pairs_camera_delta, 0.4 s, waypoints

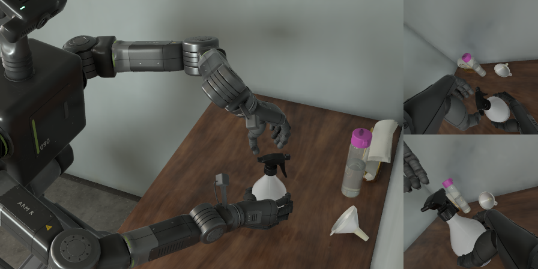R 171 153 1262, 30 -26 92, 95 17 -26, 79, tips 15 0 125, 21 94 126, 4 95 125, -13 92 122, -27 92 108. L 155 27 1160, 4 74 67, -93 27 -25, 43, tips 15 -18 124, 21 -76 125, 4 -76 125, -12 -77 122, -28 -79 109. Camera 990, -4 -77 -63

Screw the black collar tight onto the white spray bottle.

R: position x=+0 y=+0 z=+0 rotation rx=+0.0 ry=+0.0 rz=+0.0 grip=-15 thumb thumb_x=+0 thumb_y=+33 thumb_z=-2 index index_x=-1 index_y=-17 index_z=+1 middle middle_x=+0 middle_y=-10 middle_z=+0 ring ring_x=+0 ring_y=-4 ring_z=+0 little little_x=+0 little_y=+1 little_z=+0 | L: position x=+8 y=+11 z=+6 rotation rx=-3.6 ry=-28.9 rz=-24.8 thumb thumb_x=+0 thumb_y=+0 thumb_z=+0 index index_x=+0 index_y=+1 index_z=+0 middle middle_x=+0 middle_y=+0 middle_z=+0 ring ring_x=+0 ring_y=+0 ring_z=+0
